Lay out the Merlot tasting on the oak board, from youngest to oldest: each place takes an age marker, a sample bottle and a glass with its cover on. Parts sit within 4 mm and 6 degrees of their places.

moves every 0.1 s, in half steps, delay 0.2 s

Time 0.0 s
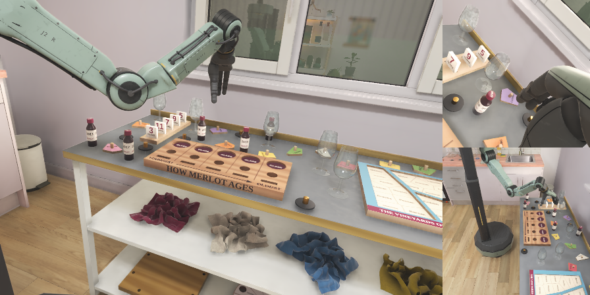C522 R499552500500600500500500600115t519487648i527625649m505626650r484626645e440539434

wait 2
Ri501500500m501500500r500488501
Ri502500500m502500500r500451492
Ri503500500m502500500r502431465
Rm502500500r503443438
Rr504475447
hold
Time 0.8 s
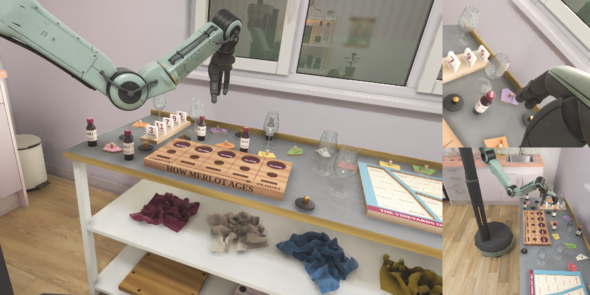C522 R499552500500600500501500600115t519487648i530625649m507626650r484560621e440539434

hold
R496500501i500499500
R484506504500502500500t500504501i500494501m500496500
R467514510500504500500t500507501i500491501m500493500
R443524519502506499500t500509501i500490500m500490500
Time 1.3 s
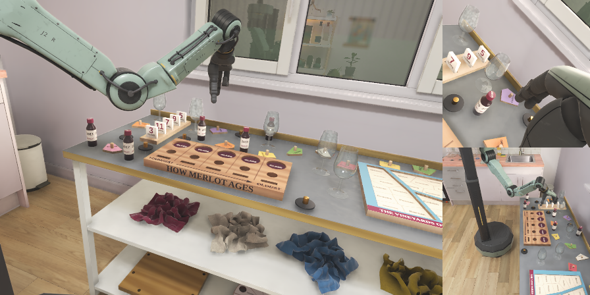C522 R498552500500600500501500600115t519487648i530624649m508626650r487548580e440540434

R424530524502508499500t500510500i500490500m500490500
R414534526502512499500t500510500i500490500m500490500
R408536528503514501500t500510500i500490500m500490500
R408538528503516501500t500510500i500490500m500489500
R410538527502518499500t500511500i500490500m500489500
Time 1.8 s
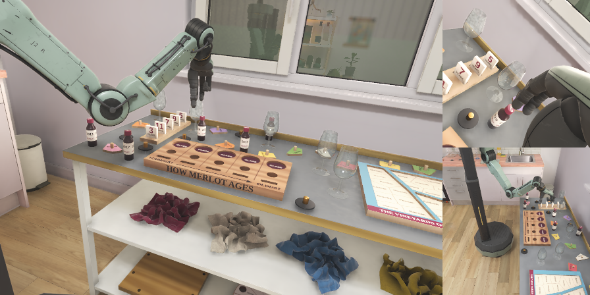C522 R479560506501600502510498600086t520503649i530606650m508610650r487548580e426551434

R410538527502516499500t500511500i500489500m500489500
R408540528503516501500t500510500i500489500m500490500
R411542529503516501500t500510500i500489500m500490500
R414544528502514499500t500509500i500495500m500489500
R426544524502510499500t500509500i500495500m500495500
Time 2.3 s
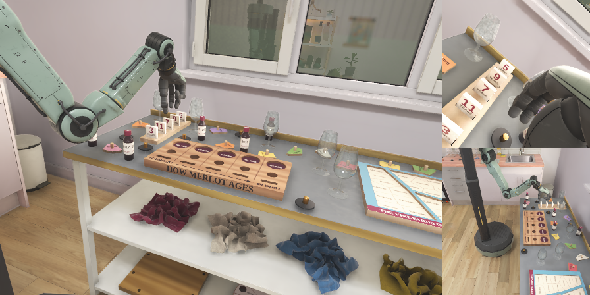C522 R454571514501600504526496596052t520519649i530589650m508592650r487548580e405564431

R439540519503508501500t500503500m500495500
R462534512t500503500
R481528505500502500500t500502499i500498499r500501499
R492516501500502500500t500509498i500495499m500496499r500500497
Rt499500500i501500500m500499500r500500499
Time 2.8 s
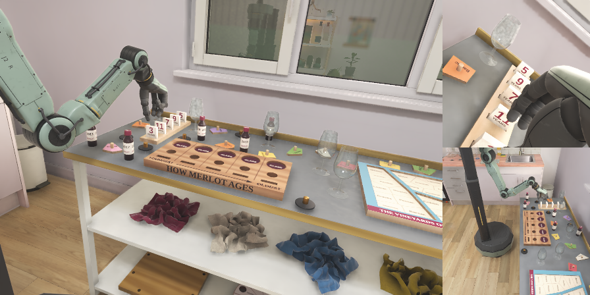C522 R438582519502600505534495594035t520528649i530582650m508583650r487548580e391570426

Rt500503500i500499500m500498499
R500500500t500497501i500503500m500502500r500500501
R500502500t500499500i500499500m500499500
R500518500t500503501i500497501m500496501
R500534500t500504500
R501544502t500505500i500495500m500495500
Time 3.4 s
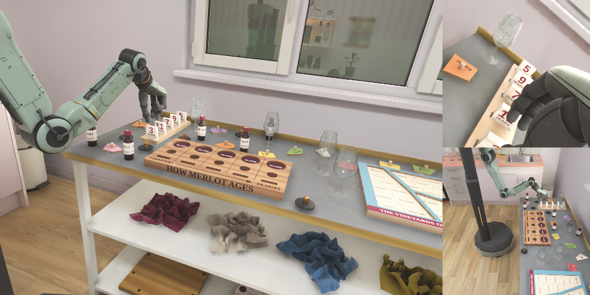C522 R437584520502600505534495594030t519531648i531580650m508580649r487548579e390571424

R501548502t500505500i500493500m500494500
R500540500i500494500m500495500
R499528498t500504500i500494500m500495500
R500512500t500505500i500493500m500495500
R500504500t500505500i500493500m500495500
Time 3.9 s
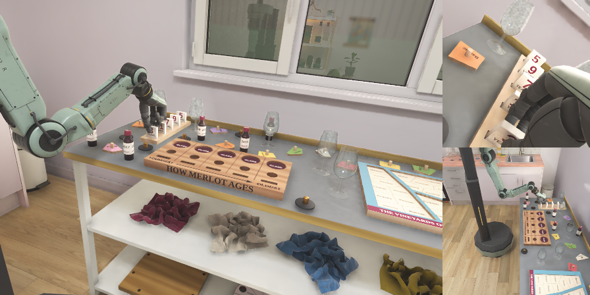C522 R437595520502600505534495594014t520538649i531571650m508572650r487548579e387572421

Rt499500500i500498499m500497500
Rt501509497i499495498m500496498r500500499
Rt502518494i498492496m500493496r500500497
Rt503525491i498488496m499491495r500500496
Rt502523492r500500496
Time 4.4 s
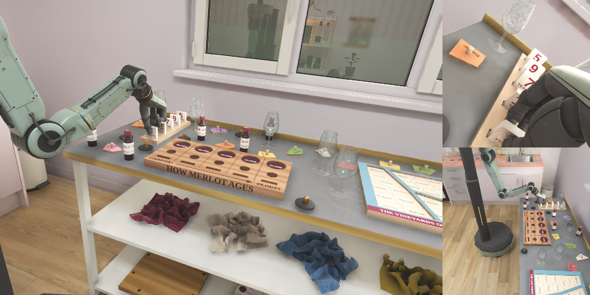C522 R437596520502600505534495594008t520540649i531567650m508568650r487548579e387572420

Rt502523492m499490495r500500497
R500496500i497488495r500500497
R500486500r500500497
R500476500r500501497
R500480500r500501497
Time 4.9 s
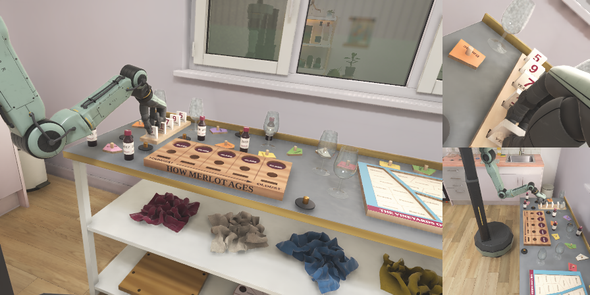C522 R437596520502600505534495594006t519541649i531566650m508567650r487548573e387572420

R500486496
R511472472t503523492r500501498
R524456444
R536458418
R541472404498502501500r499502499
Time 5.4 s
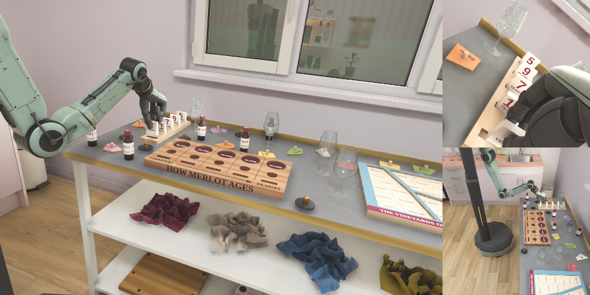C522 R439589516502600505534495594006t519541649i531566650m508567650r487550569e388572420

R541486399
R543492398
R542498397496500501500
R543500398
R541508404496502501500
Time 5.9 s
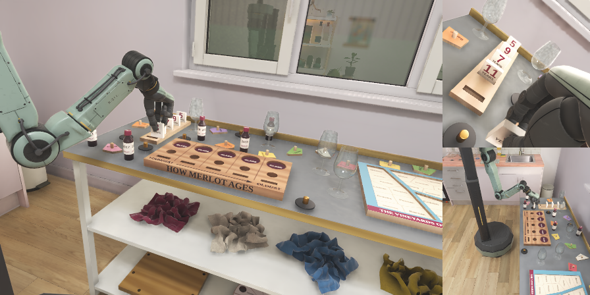C522 R450583489502600505535495593006t519541649i531566650m508567650r486552568e388574411

R535514416
R522512445
R511510472
R505516490
R501522497
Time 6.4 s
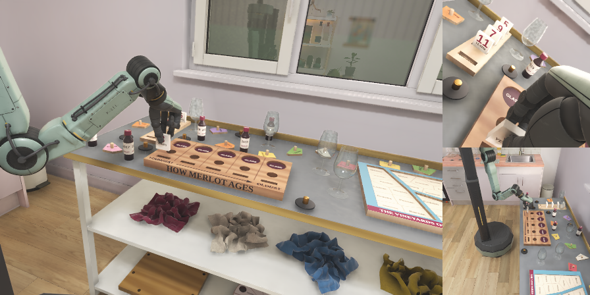C522 R458585468501600504536496593006t519541649i531566650m508567650r486552568e387575404

R500514500
hold
R500500500
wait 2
R500508500500502500500
R501516502t504524491
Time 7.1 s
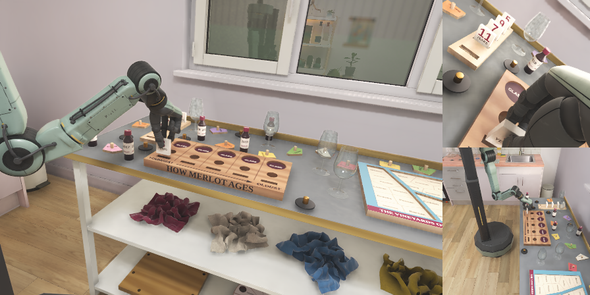C522 R459588467501600503536497593006t519541649i531566650m508567650r486552568e386575403

R501518502
R500516500
R500516500
R500516500501500502500
R500514500
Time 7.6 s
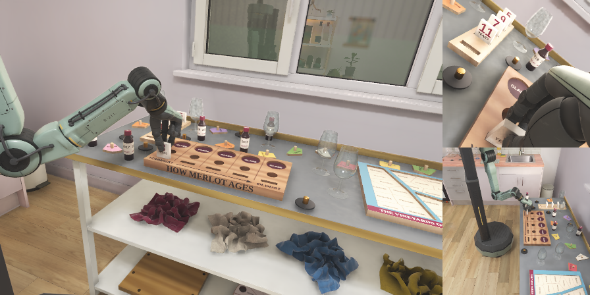C522 R459592468501600503537497593006t520542648i531567650m508567650r486552568e384576402

R502510499
R500506500
hold
hold
R500502500t503518494i498490496m500492496
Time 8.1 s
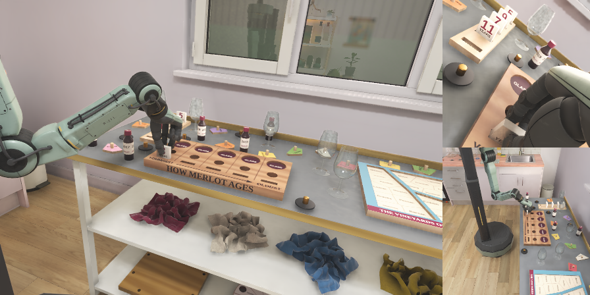C522 R459595468500600503537497593006t520542648i531567650m508567650r486552568e383576401

Rt501506499i499497499m500497499
Rt500499500i500501500m499500500
R500500500m499501500
Ri500501500
Rt500500499i500501500m500501500
Rt500498500i500503500m500503500
Rt500494500i500508500m501508500r500499503
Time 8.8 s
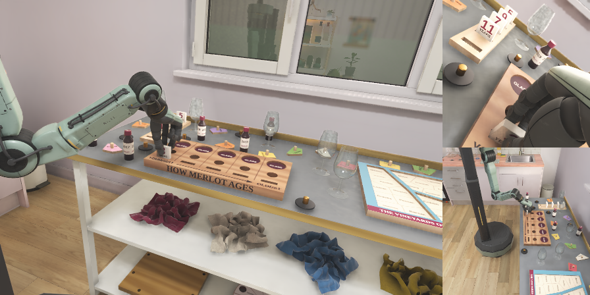C522 R459595468500600503537497593010t520539649i532569650m507569650r486552568e383576402

Rr500499506
Rt500498500i499504500m500504500r500499506
Rt500501500r500499506
R500498500t500501500i500501500r500498505
R500484500t500497500i500504500m500504500r501498505
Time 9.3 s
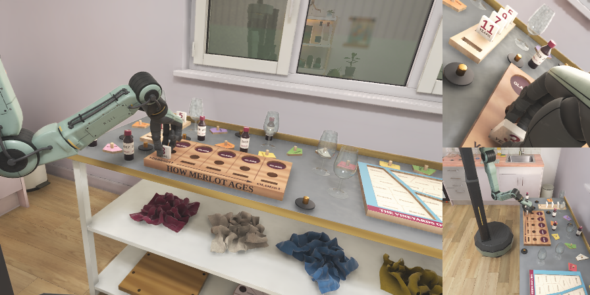C522 R459595468500600503537497593023t520534649i531576650m508577650r486551573e383576402

R500466500t500495500i500506500m500505500
R500456500
R499454503
R491458533499500498500
R484462572499500496500
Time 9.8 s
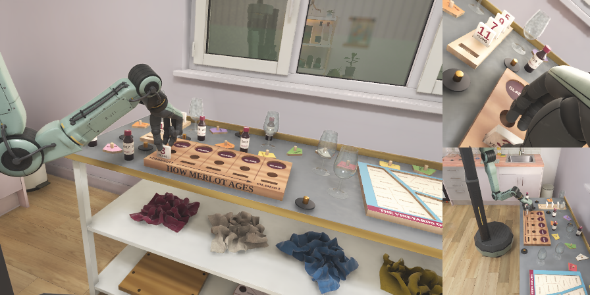C522 R459589468500600503537497593031t519531649i531582650m508581650r487548580e386575403

R478472594499500496500
R477484603499500496500
R478492602498500494500
R477496603500498494500
R479498604502498493500
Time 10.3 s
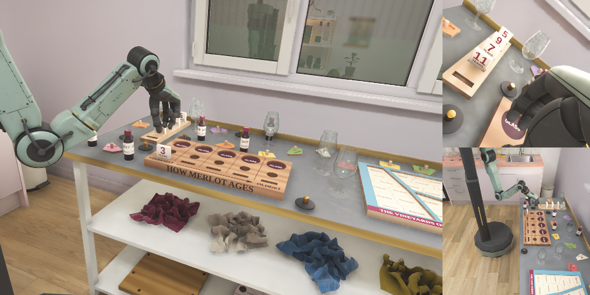C522 R455580487503600502537497593033t519530649i531582650m508582650r487548580e392573412

R484498604500500494500
R488498605500500494500
R493498607502498493500
R499498605502498493500
R503498606499500492500
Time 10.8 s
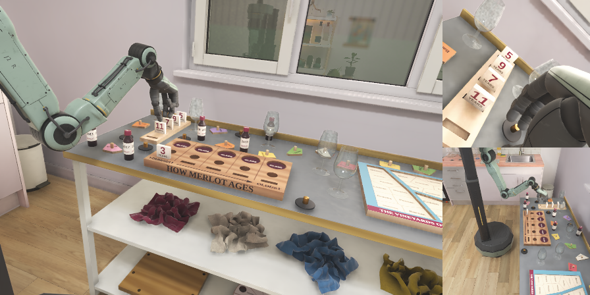C522 R450579516509600500536497593033t519530649i531582650m508582650r487548580e395568428

R507500604499500492500
R511498605502498493500
R518498604502498493500
R522500603502500493500
R521502595502500495500
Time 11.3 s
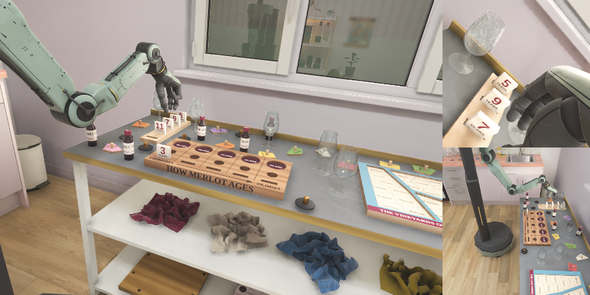C522 R451579545515599498535496594033t519530649i531582650m508582650r487548580e399558448

R520502587500500496500
R521504578500500496500
R517510568502500495500
R516514560
R514518544
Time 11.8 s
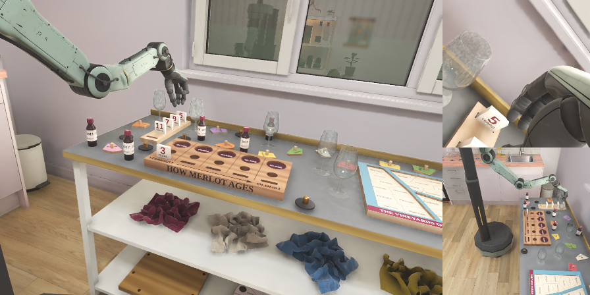C522 R456579571519598497534496594033t519530649i531582650m508582650r487548580e404540467

R510522526501498497500
R506518511
R503506503502500499500
hold
hold
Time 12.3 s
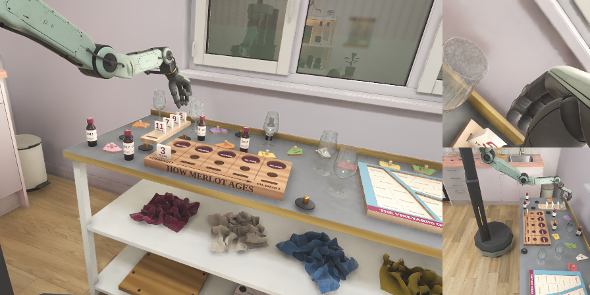C522 R459583582521598497534496594033t519530649i531582650m508582650r487548580e406528475

hold
hold
R501518497t500504500i500495500m500497500
R501536497t500506500i500493500m500494500
R500548500i500493499
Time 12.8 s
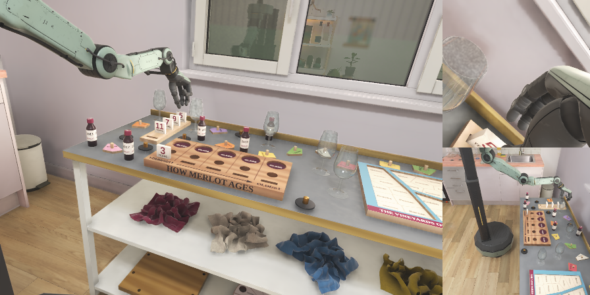C522 R459584582521598498534495594032t519530649i531582650m508582650r487548580e406528475

R500548500t500504500i500493499m500494499
R500540500t500504500i500494500m500494500
R500526500t500504500
R500512500t500504500i500495500m500495500
Rt500504500i500494500m500495500
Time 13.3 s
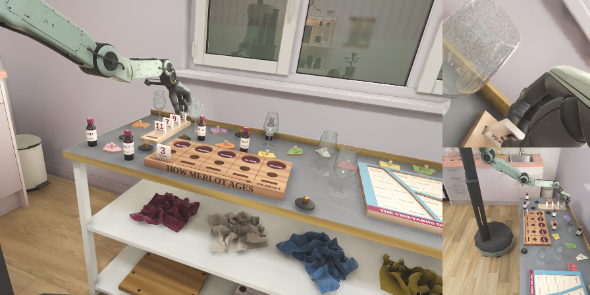C522 R459596582521598497534495594014t520538649i531571650m508572650r487548580e407527475

Rt500502500i500494500m500495500
Rt500505499i499498499m500498499
Rt501514495i498495497m500496497r500501497
Rt502523492i498491496m500492495r500500496
Rt502523492i498489496m499490495
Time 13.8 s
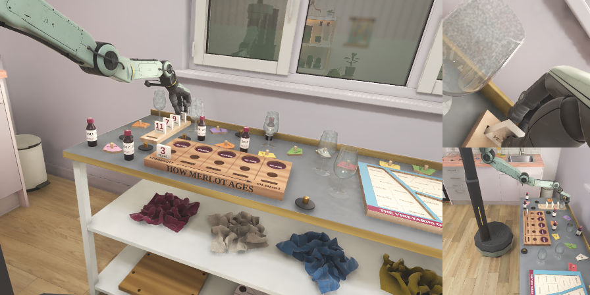C522 R459596582521598498534495594009t520540649i531567650m508568650r487548579e407527476

Ri498488495m499489495r500500497
R500496500r500500497
R500486500r500500497
R500472500t503522492r500500497
R500454500r500501497
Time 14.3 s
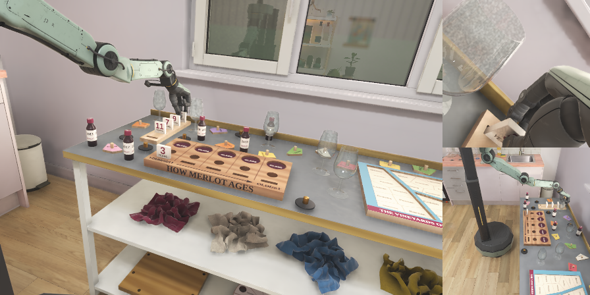C522 R459596582521598498534495594006t519542648i531567650m508568650r487549574e407527476

R500446500
R500478500r500501497
R499512498
R500500494
R500470487500502500500r499502499
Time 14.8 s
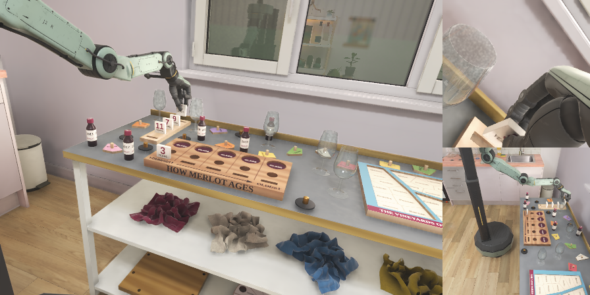C522 R459588582521598498534495594006t520542648i531567650m508568650r487550569e406529475

R500454470
R499452458
R498456449
R498466439
R498476426
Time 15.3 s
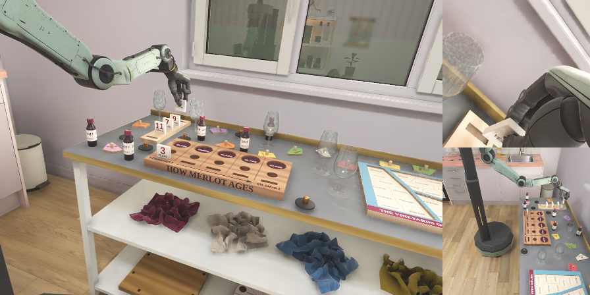C522 R459579574521598498535494594006t520542648i531567650m508568650r486552568e405536470

R497486413
R500496402
R499504396
R500508393
R503510394
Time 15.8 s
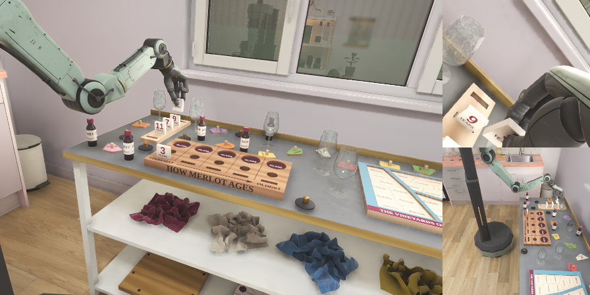C522 R458574551521598499535494594006t520542648i531567650m508568650r486552568e403551455

R507510395496500501500
R511510393
R516510394
R521510396
R523510397
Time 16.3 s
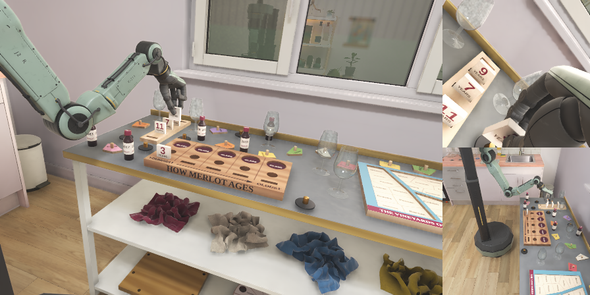C522 R460576522521598498534494594006t520542648i531567650m508568650r486552568e399564435

R528512398
R532512398
R535510399
R537510401
R540512402
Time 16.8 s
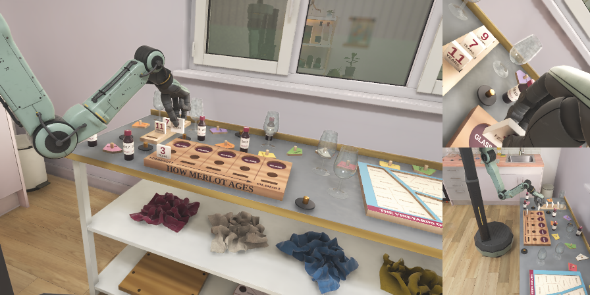C522 R467579493521598498534494594006t520542648i531567650m508568650r486552568e396571419

R538516402
R536518408498500501500
R532524415
R527524434
R515514465
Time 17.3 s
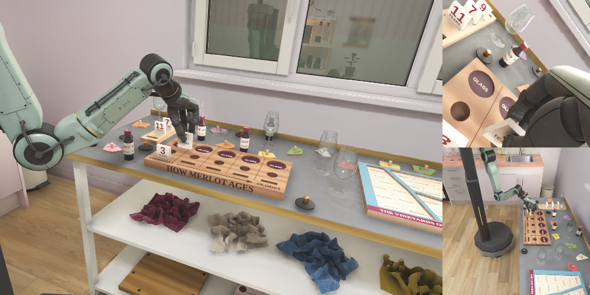C522 R478583467521598498534495594006t520542648i531567650m508568650r486552568e395573407

R504510488
R501516497498500501500
R500518500
R500510500
hold
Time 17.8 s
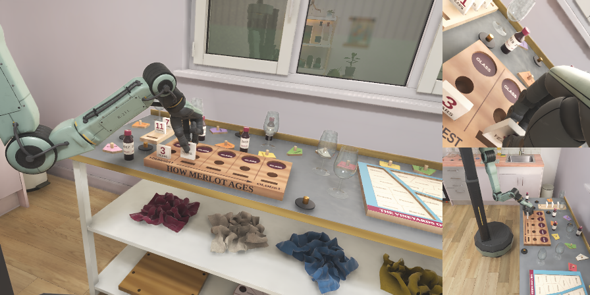C522 R480588459520598497534496594006t520542648i531567650m508568650r486552568e393574404

hold
R501506502500502500500
R501514502500504500500
R501516502
R501516502
R498516501499500498500
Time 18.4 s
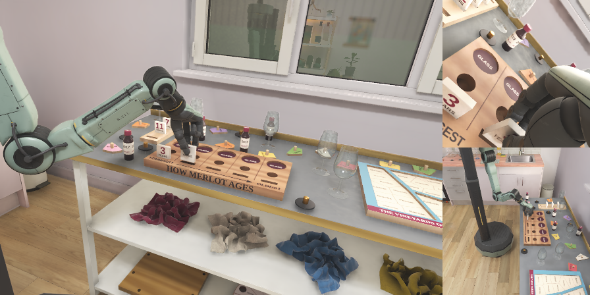C522 R481590460520598497536496593006t520542648i531567650m508568650r486552568e392574404

R497516499
R498514501499500498500
R500512500
R500506500499500498500t504522492
hold
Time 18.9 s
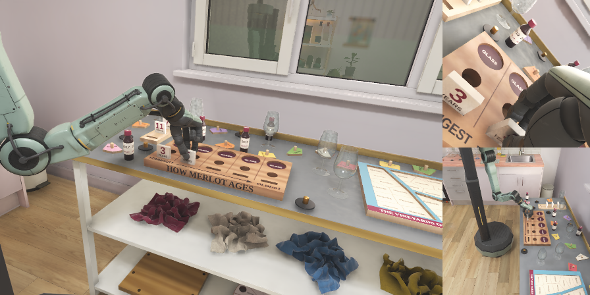C522 R480594460521598496536496593006t520542648i531567650m508568650r486552568e390575403

hold
Rt502511497i499494498m499494498
R500500500t499500500i500499500m500499500
Rt500499500i500501500m500501500
R500500500
Rt500500499i500501500m500501500
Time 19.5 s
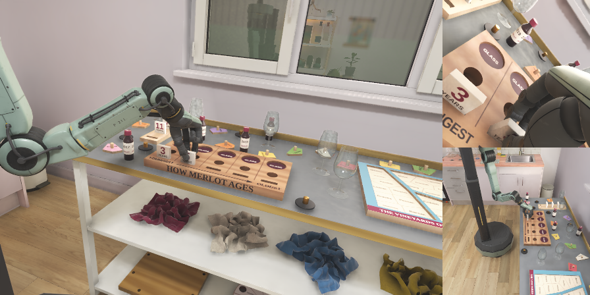C522 R480595460522598496536496593008t520541649i531568650m508568650r486552568e389575403

Ri500501500m500501500
R500498500t500496500i500505500m500505500r500500501
Rt500494500i499507499m500507499r500498505
Rt500496501i499506500m500505500r501497508
Rt500499500i500503500r501497508
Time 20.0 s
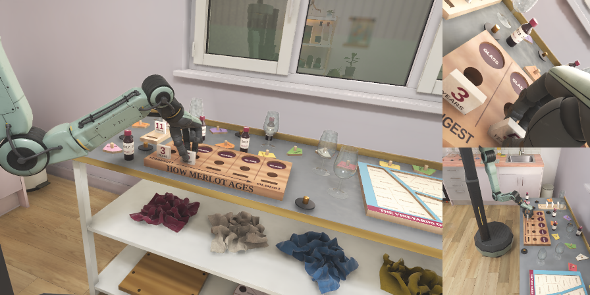C522 R480595460522598496536496593013t520539648i531571650m508571650r486552568e389575403

R500496500t500499500i500503500m500502500r500499506
R500480500t500496500i500506500m500505500r500500504
R500462500t500495500m500505500
R500454500501500502500m500504500
R497454510
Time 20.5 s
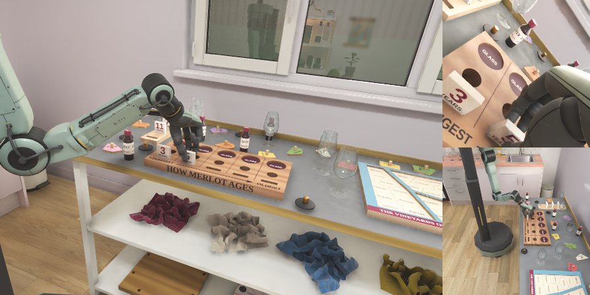C522 R481593460522598496536496593026t519534648i531579650m508578650r487548578e390575403

R485458544501500504500
R473466581502500506500
R466478598502500506500
R463486601502498506500
R463492601505498507500
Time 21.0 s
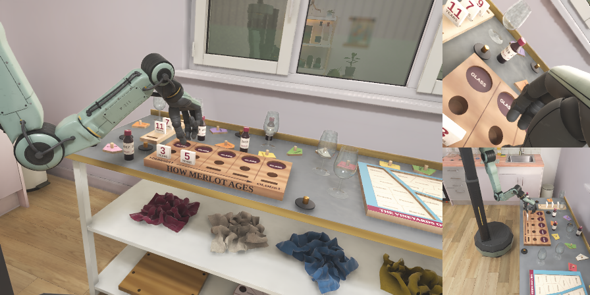C522 R477581469519598497536496593033t519530648i531582650m508582650r487549579e396573408

R465496601505498507500
R466496603505498507500
R466496603505498507500
R464496603505498507500
R465498601505500507500
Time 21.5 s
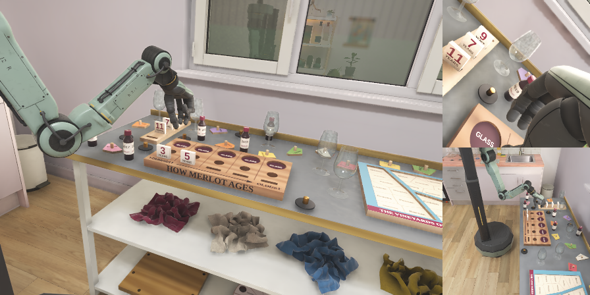C522 R467579498513599499535496594033t519530648i531582650m508582650r487549579e399569421

R465498601505500509500
R465498601505498507500
R466502603504498505500
R465506601504498505500
R470510590506500504500
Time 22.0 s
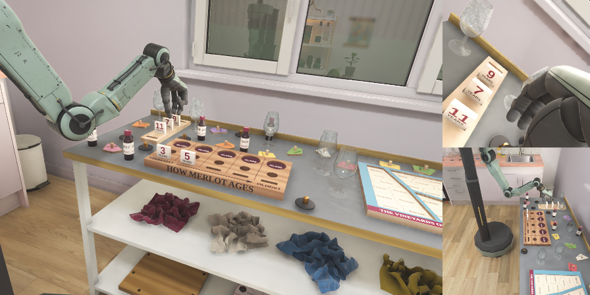C522 R457578527506600502535496594033t519530648i531582650m508582650r487549579e402563436

R475514576505500502500
R482518549503500503500
R492518529
R498514511
hold
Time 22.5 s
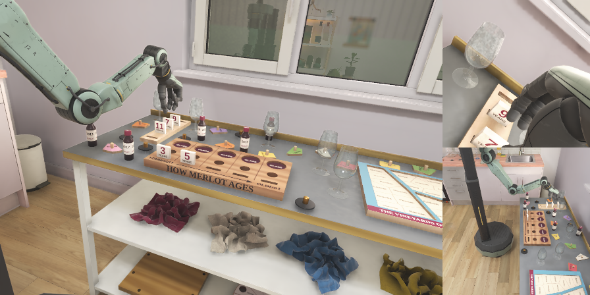C522 R449581549502600504534496594033t519530648i531582650m508582650r487549579e402557448

hold
hold
hold
R500518500t500502500i500499500m500498500
R500536500500502500500t500505500i500496500m500495500
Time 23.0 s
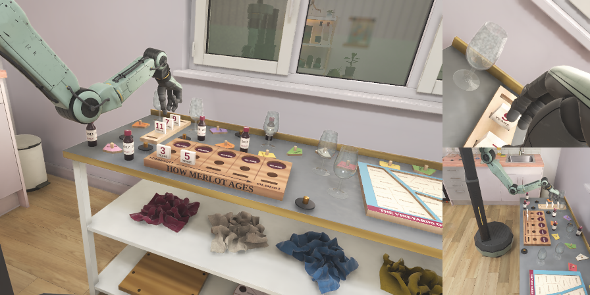C522 R448583551502600505534495594033t519530648i531582650m508582650r487549579e401557448

R499546498500504500500i500496500
R499548498500504500500t500504500i500495500m500495500
R500540500500504500500t500503500i500495500m500495500
R500526500t500503500i500495500m500495500
R498514501t500503500i500495500m500495500
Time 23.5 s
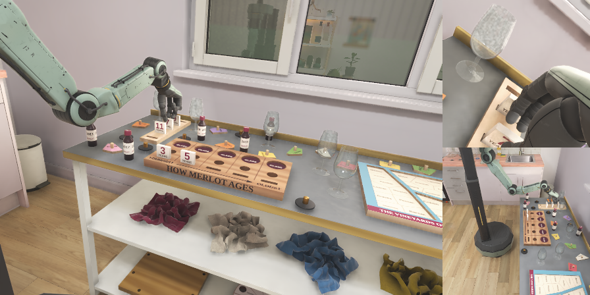C522 R448593551502600504536495593023t520535648i531578650m508577650r487549579e400559446

Rt500504500i500495500m500495500
Rt500504500i500495500m500495500
Rt500504500i500495500m500495500
Rt500499500i500495500m500499500
Rt500505499i499498499m500498499
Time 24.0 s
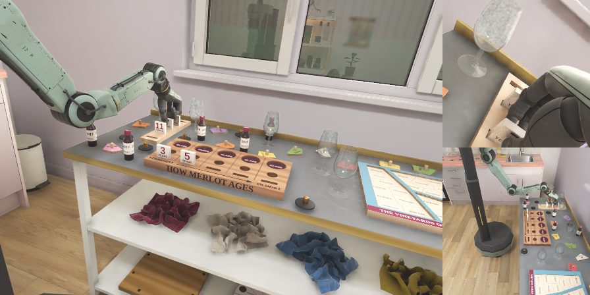C522 R448596551502600505537495593010t520540649i531570650m508569650r487549579e399559445

Rt501515496i499495498m499494497r500500497
Rt502523492i498492496m499491495r500500496
R500498500t502522492i498490496m499490495
R500486500t502523492i498488496m499488495r500500497
R500474500r500500497
